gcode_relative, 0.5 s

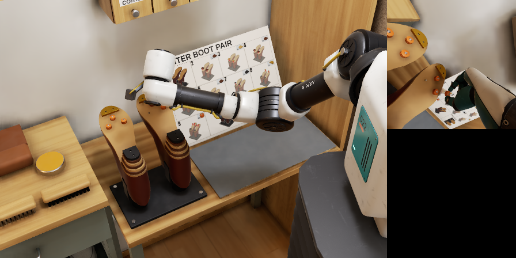R 425 -547 1017, -35 -21 -91, 52 -86 0, 4, tips 15 33 124, 16 60 126, 7 44 67, -10 41 60, -21 40 54. Base. Camera 368 581 1912, -1 -73 -68, -100 6 -4

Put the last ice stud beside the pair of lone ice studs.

G91 G1 X46.5 Y28.9 Z-14.9 A-0.3 B0.2 C2.0 S0.0
